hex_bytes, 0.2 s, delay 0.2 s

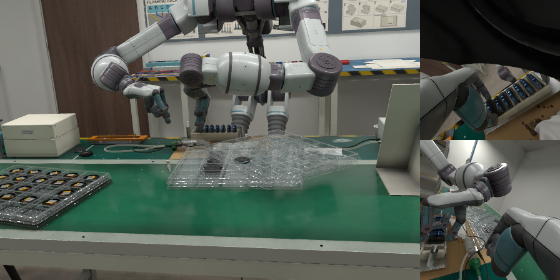R -173 330 1455, 43 89 -15, 63 -41 -66, 0, tips 30 54 100, 26 59 153, 8 54 93. L -58 379 1551, -13 99 6, -16 4 -99, 21, tips 22 -30 153, 23 -87 154, 9 -55 79. Base. Camera 441, -2 27 96, 100 6 0

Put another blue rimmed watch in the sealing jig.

800800800800800800FFF80080080080080080080080080080780282F800800800F47800800800800800800800800800800800800
